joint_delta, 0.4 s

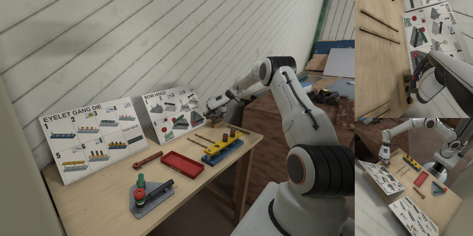R joints 47 53 62 29 67 -142, 677 -468 55, 26 -25 -93, 70 71 1, 7, tips 25 46 154, 25 88 155, 9 62 94, -14 58 84, -30 58 76. Torso joints 510. Base. Camera 52 484 546, 66 -64 -39, -71 -71 -2

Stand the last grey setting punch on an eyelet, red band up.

R500495501497503502493t501508497i502491497m500502495r499503496l500502496
